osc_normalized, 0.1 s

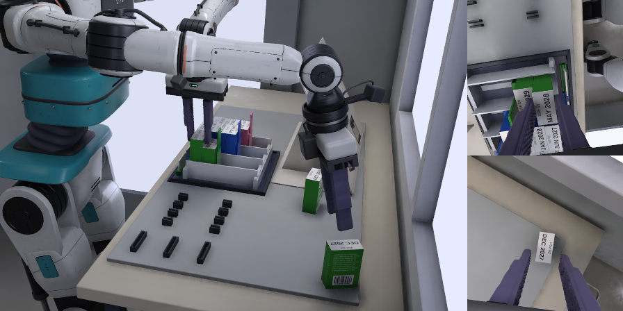R 655 -388 153, 23 7 -97, 29 -96 0, 44. L 342 -32 114, 1 24 -97, -100 7 1, 29. Base. Camera 584 -1228 632, -12 90 -42, 99 15 5

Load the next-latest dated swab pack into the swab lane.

[0.000, 0.000, 0.000, 0.000, 0.000, 0.000, 0.31, 0.000, 0.000, 0.000, 0.000, 0.000, 0.000, 0.31, 0.000, 0.000, 0.000]
